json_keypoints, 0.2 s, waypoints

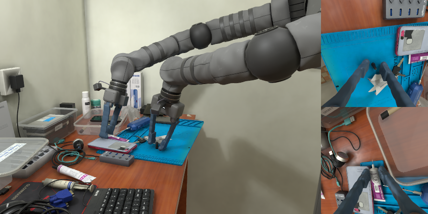R 712 -313 29, 27 15 -95, -41 -87 -26, 22. L 538 -214 25, 20 -19 -96, 71 -64 28, 28. Camera 642 593 359, -14 -96 -25, -99 14 0
{"right": {"points": [679.7, -331.4, 143.5, 720.7, -294.9, 34.7, 703.2, -331.9, 23.9]}, "left": {"points": [513.8, -191.4, 140.4, 555.4, -229.4, 31.8, 521.0, -198.5, 18.5]}}

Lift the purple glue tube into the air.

{"right": {"points": [679.6, -331.2, 143.3, 719.5, -297.0, 33.8, 704.4, -328.9, 24.5]}, "left": {"points": [514.4, -191.4, 140.6, 548.4, -223.1, 29.1, 528.5, -204.9, 21.3]}}
